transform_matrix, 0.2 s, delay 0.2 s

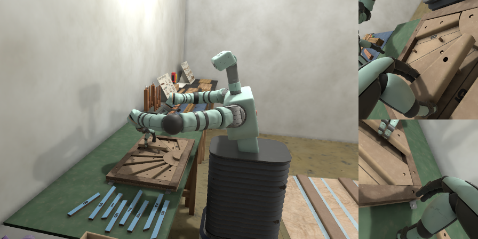R 541 -51 66, 1 0 -100, 76 64 0, 64, tips 12 1 104, 18 78 105, 3 78 105. L 537 175 47, 1 0 -100, 38 93 0, 49, tips 14 -11 105, 17 -71 107, 3 -73 106. Base. Camera 130 1413 638, 18 -93 -32, -98 -20 4
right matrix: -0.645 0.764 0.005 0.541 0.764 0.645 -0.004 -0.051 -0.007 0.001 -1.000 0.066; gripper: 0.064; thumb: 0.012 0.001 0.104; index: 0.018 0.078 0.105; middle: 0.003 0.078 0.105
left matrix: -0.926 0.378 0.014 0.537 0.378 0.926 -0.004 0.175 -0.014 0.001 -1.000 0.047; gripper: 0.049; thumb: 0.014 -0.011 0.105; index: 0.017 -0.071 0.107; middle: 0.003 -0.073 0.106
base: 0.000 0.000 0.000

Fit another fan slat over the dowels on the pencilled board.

right matrix: -0.645 0.764 0.005 0.541 0.764 0.645 -0.003 -0.051 -0.005 0.002 -1.000 0.066
left matrix: -0.922 0.387 0.013 0.537 0.386 0.922 -0.005 0.175 -0.014 0.001 -1.000 0.043; gripper: 0.035; thumb: 0.012 -0.030 0.102; index: 0.018 -0.066 0.107; middle: 0.003 -0.057 0.103
